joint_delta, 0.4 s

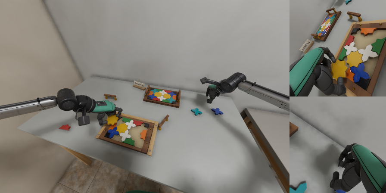R joints 80 56 -78 85 52 -60 51, 637 -330 48, 0 0 -100, 97 -25 0, 19, tips 16 23 106, 17 71 107, 6 44 74, -10 40 66, -22 39 60. L joints 114 82 -120 128 81 -40 1, 424 212 57, 1 1 -100, -70 72 0, 28, tips 17 -18 107, 16 -78 108, 7 -45 63, -10 -42 56, -22 -42 51. Torso joints 228. Base. Head 6 33. Camera 151 9 467, 75 9 -66, 10 -99 -2

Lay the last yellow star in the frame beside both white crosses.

R490458509350534563404501t500499500i500500500m500499500r500500500l500500500 L453315514463657544266485t500491497i502511497m500501501r500500500l500500500 B500500500 E500500
